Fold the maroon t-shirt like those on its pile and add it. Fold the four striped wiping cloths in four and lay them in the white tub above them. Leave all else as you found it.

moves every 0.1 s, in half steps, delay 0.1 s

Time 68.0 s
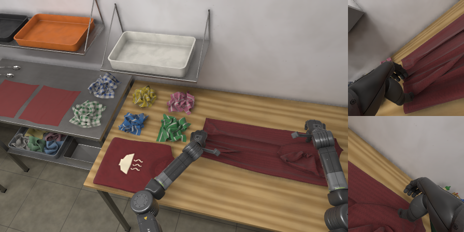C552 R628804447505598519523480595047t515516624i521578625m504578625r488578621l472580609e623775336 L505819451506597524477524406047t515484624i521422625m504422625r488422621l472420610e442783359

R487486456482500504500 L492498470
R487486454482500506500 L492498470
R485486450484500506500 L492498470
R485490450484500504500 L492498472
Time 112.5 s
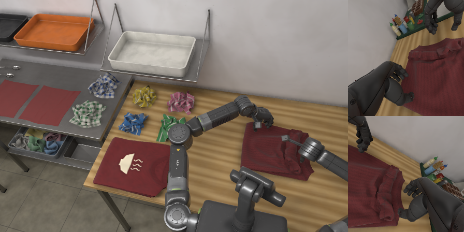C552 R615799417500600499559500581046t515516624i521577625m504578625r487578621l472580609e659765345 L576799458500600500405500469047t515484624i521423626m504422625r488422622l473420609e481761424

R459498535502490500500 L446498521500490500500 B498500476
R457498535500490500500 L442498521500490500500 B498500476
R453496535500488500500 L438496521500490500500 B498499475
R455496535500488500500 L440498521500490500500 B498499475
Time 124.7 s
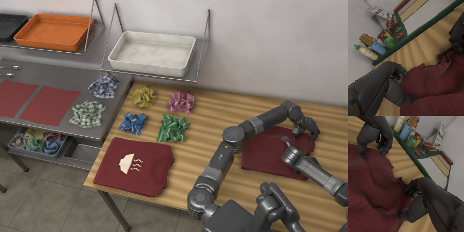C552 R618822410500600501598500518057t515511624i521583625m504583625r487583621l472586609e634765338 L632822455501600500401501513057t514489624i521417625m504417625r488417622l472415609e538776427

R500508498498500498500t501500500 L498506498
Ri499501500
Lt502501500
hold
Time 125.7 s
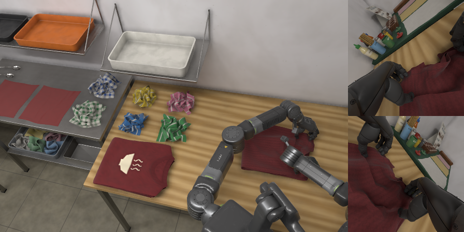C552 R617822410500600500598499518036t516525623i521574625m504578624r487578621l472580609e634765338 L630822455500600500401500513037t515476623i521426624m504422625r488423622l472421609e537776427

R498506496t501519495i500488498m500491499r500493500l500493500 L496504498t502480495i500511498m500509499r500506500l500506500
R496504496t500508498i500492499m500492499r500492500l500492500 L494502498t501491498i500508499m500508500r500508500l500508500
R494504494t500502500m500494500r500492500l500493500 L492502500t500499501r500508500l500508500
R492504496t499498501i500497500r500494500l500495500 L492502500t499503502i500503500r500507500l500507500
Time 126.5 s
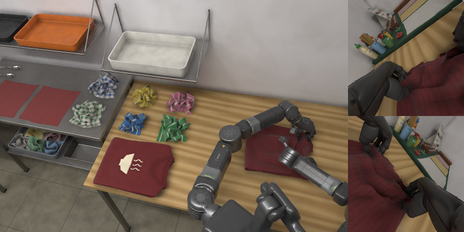C552 R616822409502600501598498518016t517536621i521567625m504568624r487566622l472567609e633765339 L629822456501600500401501513015t516464622i521435625m504432625r488436622l472435609e534777429

R490504496t500513496i500489498m500494499r501497500l500498500 L492504500t500496499i499505499m500504499r500502500l500502500
Rt501513496i500489498m500494499l500498500 L492502500t501489497i499508498m500506499
R492504496t500512496i500489497m500494499r500497500l500497500 L492502500t501487495i499510497m500506498r500502500l500502500
R492504496t500512496i500488497m501494499r500496500l500497500 L490502500t502486495i500510497m500506499r500502500e498496502
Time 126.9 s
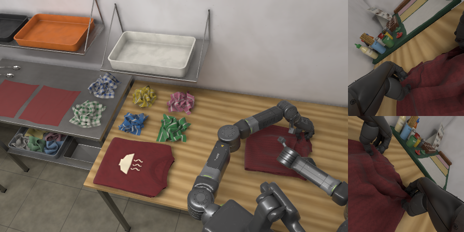C552 R615822409502600500598498518008t517541621i521564625m504565624r488564622l472565609e633765339 L628822456501600500401501513007t516459621i520439624m504436624r488438622l472437609e533777430

R490504496t500512495m501493498l500497500 L492502500t502487495i500510497m500506499r500503500l501502500e498496502
R490506496t500513495r500496499 L490502500
R490506496i499487496m500493498r500496499l500498500 L492504500t502486494i499511496m500506498r500503500l500502500
L490502502i499512497l500502500
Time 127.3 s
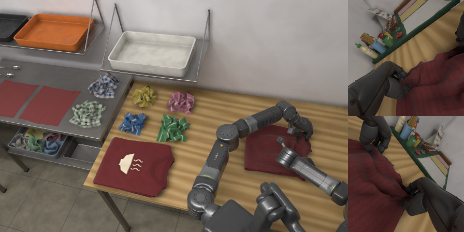C552 R614822409502600501598498518007t517542621i521564625m504563624r487562622l472562609e632765339 L626822456502600500401502513005t516458621i521439624m504438625r488440622l473439609e531776430

R492506496t500514494 Lm500506498
R490506496l500499500 L490504500t502485494r500502499
L492504500i500512496m500506498r500502499l500502500
R492506496i500486496r500497500 L492504500t502484493i500513495r500503500
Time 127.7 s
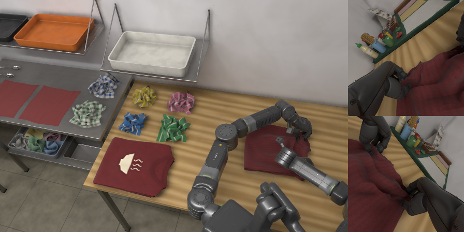C552 R613822409502600501598498518006t517542621i520564625m504563625r487561622l472561609e632765340 L625822456502600500401502513004t516458621i520440625m504439624r488442622l473441609e530776431

Lt502484493m500507498r500502500
Rm500493498
Rt500515494l500499500
Lt502483493r500501500l500501500
Rr500497499
Rm501493498l500499500
Ri500485495
Li499514496
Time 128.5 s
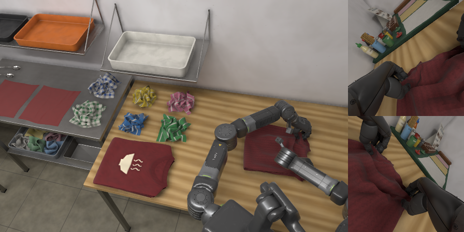C552 R612822409502600501598498518006t518541621i521563625m504562625r487559622l472559609e632765340 L625822456502600500401502513004t516458622i520440625m503440625r488444622l472443609e530776431

Rt500516493 Lr500501500
Lr500502500
Lt502482493i500514495m501507498l500501500
Lt502481492
R496504498 L496504500m501508498
R496502498 L496500502i499515495m500508497r500502499l500501500
R494496498 L494496502l500501500
R490488498 L490486502
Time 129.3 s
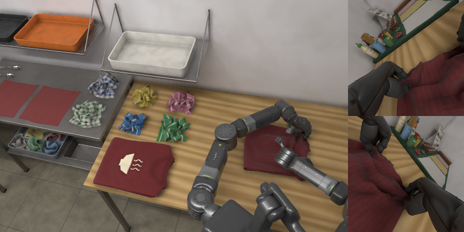C552 R612822409502600500598498518006t518541622i522563625m504562625r487559622l472559609e632765340 L625822456502600500401502513003t516459622i521440626m504441625r487445622l472444609e530776431

R488480498m500493497e496484500 L488478502t502480491i500515494m501508497r500502500l500501500
R488472498 L488470504
R488466498 L490466502
R488464498500500498500m500493497e488470504 L490464500500500498500i499515494
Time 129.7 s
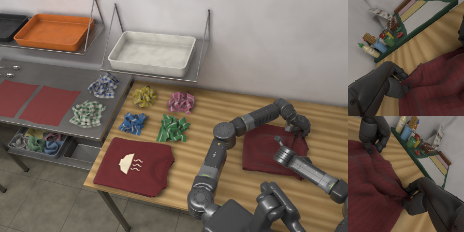C552 R610818409501600500598499518006t518541622i522563625m504562625r487557622l472559609e631762340 L623818457501600500401501513003t516459623i522441626m504441626r487447622l472445609e528774432

R488462498502500496500 L488464500500500496500
R486460500502500492500 L484460502498500492500
R482458500502500490500 L482458502498500490500
R482456500502500488500 L482454502498500488500
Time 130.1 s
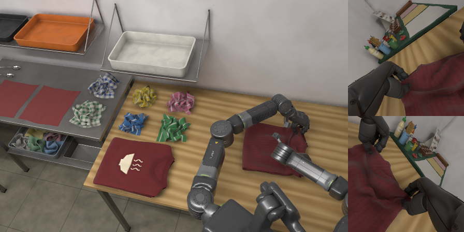C552 R608811409505600501598495518006t518541622i522563625m504561625r487557622l472559609e628756342 L621811458505600499401505513003t516459623i522441626m504441626r487447622l472445609e523772433

R482454500502500488500 L484454502498500486500
R486462500502500490500 L486460502498500488500
R488470500502500492500 L488470500e484490504
R496484498 L494484498500500496500
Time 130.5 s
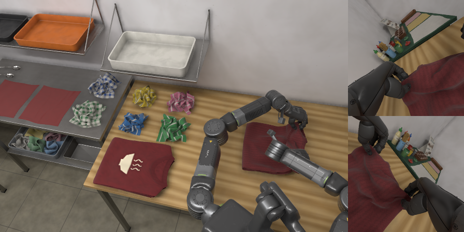C552 R605803410512599502598487518006t518542621i522563625m504561625r487557622l472559609e624752343 L618803459513599498402513513003t516459622i522441626m504441626r487447622l472445609e518771435

L498492498
hold
hold
hold
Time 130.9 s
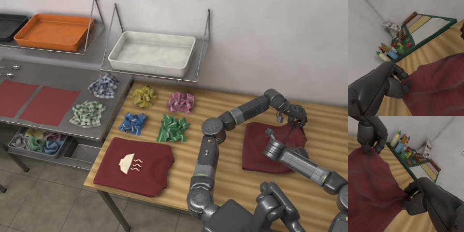C552 R605802410513599503597486518006t518542621i522563625m504561625r487557622l472559609e624751343 L618801459514599498402514513003t516459622i522441626m504441626r487447622l472445609e517770435

hold
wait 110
R488486500500498496500 L490486500500500498500
R476472502502498494500 L478472502500498496500
R460452503502496492500e466472512 L462452505500498492500
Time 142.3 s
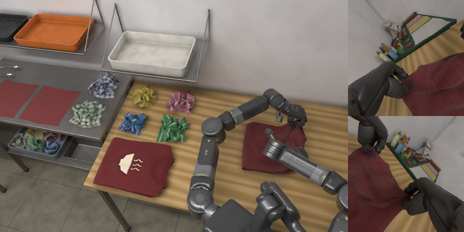C552 R603800410515599503597484519006t518542621i522563625m504561625r487557622l472559609e622750344 L616800459515599498402515512003t516459622i522441626m504441626r487447622l472445609e515770436

R454442503502494490500e460464511 L452440505498496490500
R450434505502492488500e452452509 L450434507498496488500
R454436503502492488500e450444501 L450436507498496490500
R460432501504494490500e450444499 L452432505498496488500
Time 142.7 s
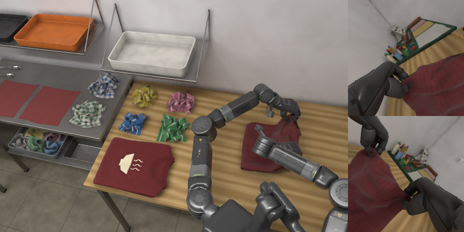C552 R594788412522597505595477523005t518542621i522563625m504562625r487557622l472559609e613741346 L607788461523597498403523510003t516458622i522441626m504441626r487447622l472445609e504767437

R464434499504494490500r500499500e458456497 L450434503498496490500
R470434500504492490500e460458495 L452434503500494490500
R476432496502492488500e460448485 L452432503500494490500
R480430492502488490500e470450480 L452430501500490490500
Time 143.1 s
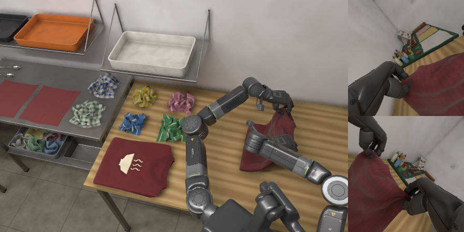C552 R588776412529595508592470527005t518542621i522563625m504561625r487557622l472559609e605731344 L597775462530596499405530506003t516458622i522441626m504441626r487447622l472445609e495765437

R482422490504484492500e480450474 L448422499500488490500
R486420488504482494500e485446464 L446420497500486492500
R486420486504480494500e485446460 L446420495500486492500
R486422486504480492500e491456462 L448422491500484492500
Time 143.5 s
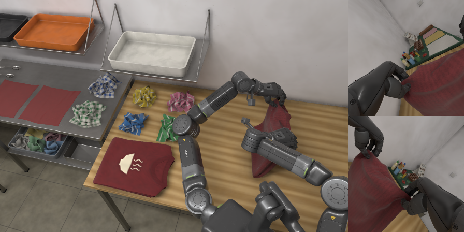C552 R585760411532594514586465536005t518542621i522563625m504561625r487557622l472559609e601720337 L587760463536593501407536497003t516458622i522441626m504441626r487447622l472445609e486761436

R488428486504480492500e498466468 L452426489500484492500
R492442488504480494500 L462440485500484494500
R496454492504480494500 L472454484500484494500
R502466494502478496500 L484468480500482496500
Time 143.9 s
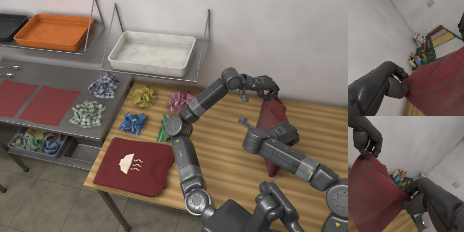C552 R583749409534592521579460547005t519542621i522563625m504561625r487556622l472559609e603715331 L579748461540592506409540487003t516458622i522441626m504440626r487447622l472445609e479758434

R506474494502476498500 L488474478500480498500
R512480492500474500500 L492478476500480500500
R516480492502474500500 L492480476502478500500
R522480490502474500500 L492480474502478498500
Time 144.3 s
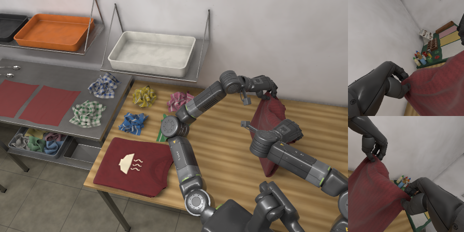C552 R585744409531591527569459559005t519542621i522563625m504561625r487556622l472559609e610714326 L577744457539591511412541475003t515458622i522441626m504440626r487447622l472445609e476756433

R524482490502474500500 L490482474500478498500
R530484490500474500500 L490484474500478500500
R534486490500474500500 L492486474500478500500
R540488491502474500500 L492486472502478500500
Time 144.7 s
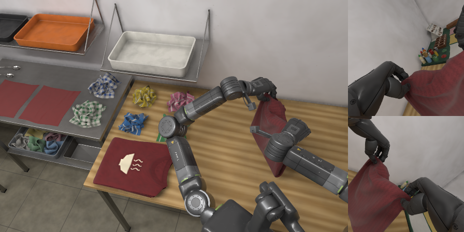C552 R590742408526591532558459571004t520542621i522563625m504561625r487556622l472559609e621716319 L575742453538591518418542462003t515458622i522441626m504440626r487447622l472445609e474753432

R546488491502474500500 L492486470500478500500
R550488491500474500500l500499500 L492488468500478500500e496482494
R552490491500474500500 L494490468500478500500
R556492493502474500500 L492492466502478500500
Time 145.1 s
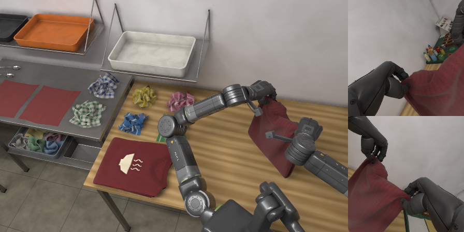C552 R599740407520591537544458580004t520542621i522563625m504561625r487556622l472558609e632721312 L574740447535591523425542449003t515458622i522441626m504440626r487447622l472445609e473750430

R556494493502474500500 L492494468502480500500
R548496495502478500500 L494494472500482500500
R538496495500484500500 L496496480500488500500
R522498496 L496496488500492500500
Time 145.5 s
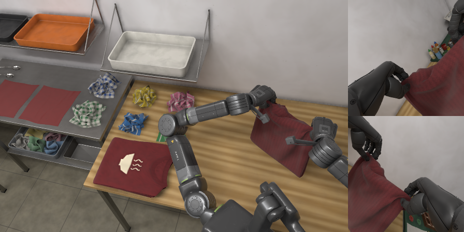C552 R609739407514591540532458585004t520542621i521562625m504561625r487556622l472558609e641728306 L573739443532591528431542441003t514458622i522441626m504440626r487447622l472445609e475747430

hold
hold
hold
R500496496
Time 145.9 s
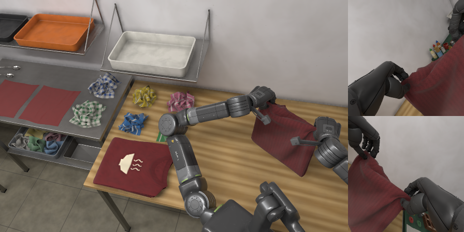C552 R610740407514591540531458585004t520542621i521562625m504560625r487556622l472558609e642729305 L572739442532591528432542440003t514458622i522441626m504440626r487447622l472445609e475747430

hold
hold
hold
hold
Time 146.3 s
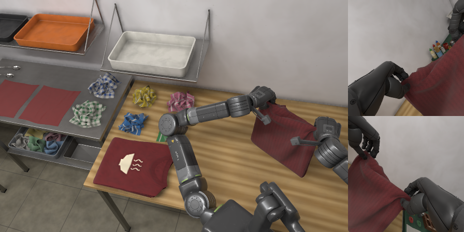C552 R610739407514591540531458585004t520542621i521562625m504560625r487556622l472558609e642729305 L572739442532591528432542440003t514458622i522441626m504440626r487447622l472445609e475747430

hold
hold
hold
hold
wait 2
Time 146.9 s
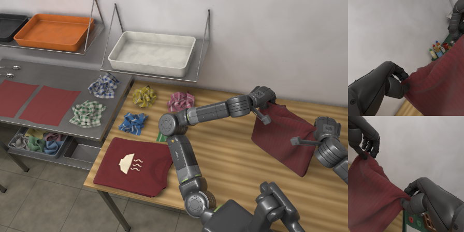C552 R610739407514591540531458585004t520542621i521562625m504560625r487556622l472558609e642729305 L572739442532591528432542440003t514458622i522441626m504440626r487447622l472445609e475747430

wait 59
B500501503
B500503510
B500505518
L498498498l500501500 B500507526
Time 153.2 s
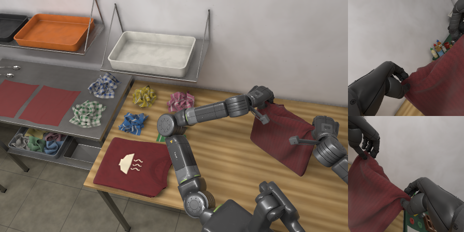C552 R606739410513591540529458586004t520542621i521562625m504560625r487556622l472558609e641729309 L568739444531591529434542438003t514458622i522441626m504440626r487447622l472445609e471747429

B500510533
B500512540
B500514546
B500516553
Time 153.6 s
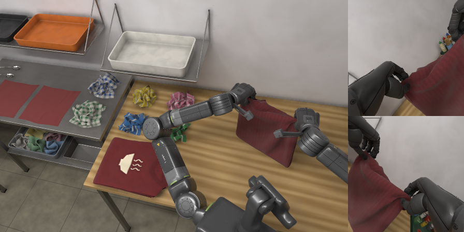C552 R590739422508591541519458589004t520542621i521562625m504560625r487556622l472558609e636729326 L548739452527591532441542431003t514458622i522441626m504440626r487447622l472446609e453747426

B500518559
B499519564
B499520569
Rm500494498 B499522574
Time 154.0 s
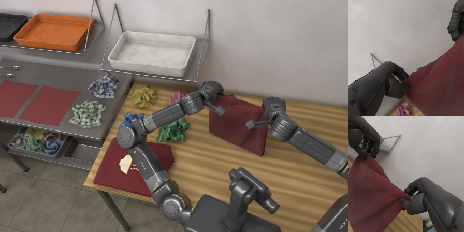C552 R560740437500591542501458591004t521542621i521562625m504560624r487556622l472558609e623729352 L513739459521591537456542421003t514458622i522441626m504440626r487447622l472446609e425747415

Rt497516493 B499523577
Lm500509496 B499524580
Ri499485495r500499500 B499524581
Rt497516493 L502496496 B499524584
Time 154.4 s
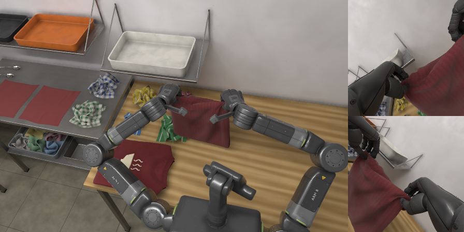C552 R519740448490591541480458589004t521542621i521562625m504559625r487556622l472558609e601729380 L468739458512591541476542413002t513458622i522441626m504440626r487447622l472446609e393747395

B499524584
R502496496502500500500m501494498 B499525584
B498525582
Rl500499500 B498524582
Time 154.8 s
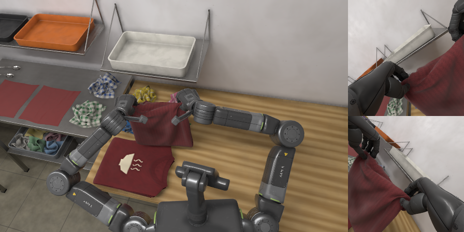C552 R474739449480591538458458580003t522542622i521562625m504559625r487555622l472558609e570729403 L423739446501591542498542409002t513458622i522441626m504440626r487447622l472446609e366747365

Rt496517493 B499523581
B499523578
Rr500499500 B499522573
Ri499484495m500494498 B499521570
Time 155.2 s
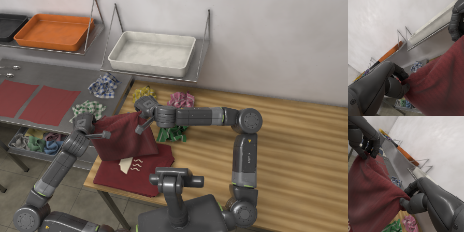C552 R434739439472591532441458569003t523543622i521562626m504558625r487555622l472557609e538729418 L385739424491591541519542411002t513458622i522441626m504440626r487447622l472446609e348747333

B500519564
B500517559
Rt496518492r500499500l501499500 B500515553
Ri501484494 B500514548
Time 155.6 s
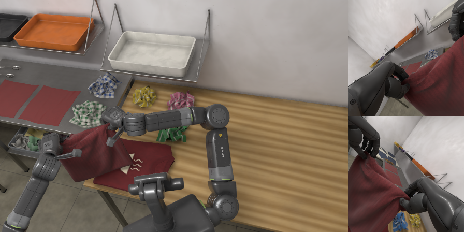C552 R404739426467591526429458557002t523542622i520562626m504557625r487554622l472557609e511729423 L359739402484591539535542416002t513458622i522441626m504440626r487447622l472446609e339747305

Rm500494498 B500512540
Rl500499500 B500510534
B500508526
Rt495519492 B500506519
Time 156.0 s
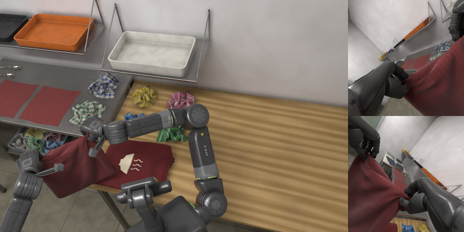C552 R389739415464591523424458549002t524542622i521561626m504557625r487554622l473555609e495729424 L346739387480591537544542421002t513458622i522441626m504440626r487447622l472446609e337747289

Rr500499500 B500503511
Ri499483494
Rl500499500
hold
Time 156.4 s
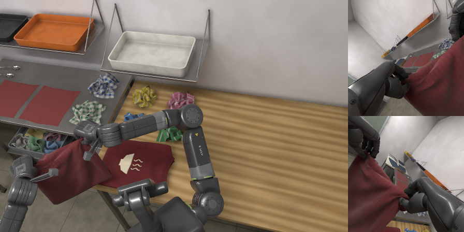C552 R386739413464591522423458547002t524543622i521562626m504557625r487553622l473555609e492729424 L344739384479591537545542421002t513458622i522441626m504440626r487447622l472446609e336747286

Rt495519491m501494497
hold
hold
hold
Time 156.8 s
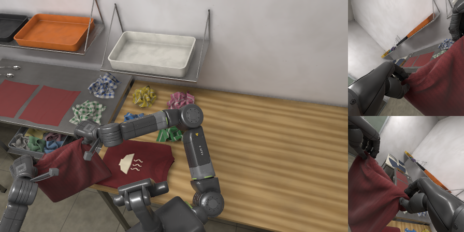C552 R386739413464591522423458547002t524543622i521562626m505557625r487553622l472554609e492729424 L344739384479591537545542422002t513458622i522441626m504440626r487447622l472446609e336747286

hold
hold
hold
hold
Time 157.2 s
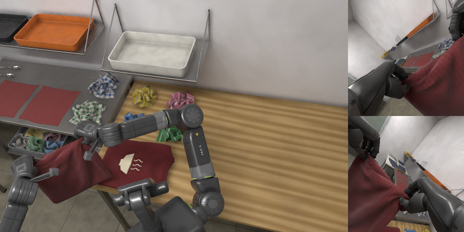C552 R386739413464591522423458547002t524543622i521562626m505557625r487553622l472554609e492729424 L344739384479591537545542421002t513458622i522441626m504440626r487447622l472446609e336747286

hold
hold
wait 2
R500498512500496502500 L506498506500498500500
R496498530500492502500 L508498512502494502500
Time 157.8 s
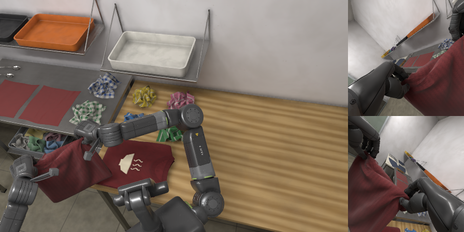C552 R386739413464591522423458547002t524543622i521562626m505557625r487553622l472554609e492729425 L344739384479591537545542422002t513458622i522441626m504440626r487447622l472446609e336747286

R489500552500488504500 L510500524502490502500
R485502564502484504500 L514500530504488504500
R483504570502482504500 L515502536504486504500
R485504570502480506500 L515504536504486504500
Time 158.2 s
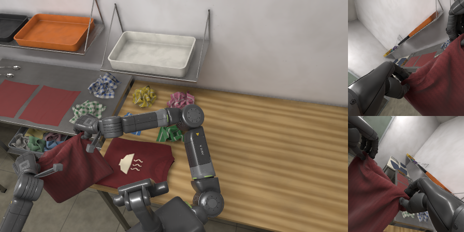C552 R383740423460590519420456540002t524543622i521562626m505557625r487553622l472554609e493736429 L345740389475590537550545426002t512458622i522441626m504440626r487447622l472446609e337745292

R485504566502480506500e502538518 L515506536504486502500
R485506566502480506500e498536516 L517506536504486502500
R483508566502482506500e492532512 L519508536504486504500
R483508566502482506500 L519510536504486504500
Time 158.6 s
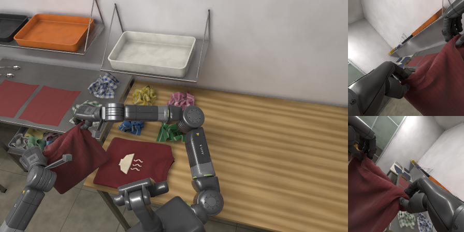C552 R379742437455588514416453528001t524543622i521562626m505557625r487553622l472554609e493743432 L348741396470588536556547432002t512458622i522441626m504440626r487447622l472446609e339741301

R483512564502482504500 L519514538504486504500
R483512564502480504500 L519514540504486504500
R481518568502478506500 L523518544504484504500
R479522572502476506500 L527522548502482502500e525484564
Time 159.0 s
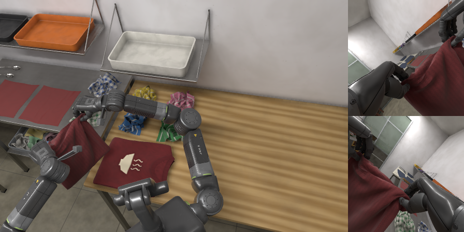C552 R375744449451587509415451517001t524543622i521561626m505556625r487553622l472554609e488750433 L351744404464586536561550439002t512458622i522441626m504440626r487447622l472446609e341740311

R479530572502476504500 L533530548502482502500
R483534566502476504500 L535532543502482504500
R489536546502478504500 L538534529502484502500
R500534526502482502500 L540532515502488500500
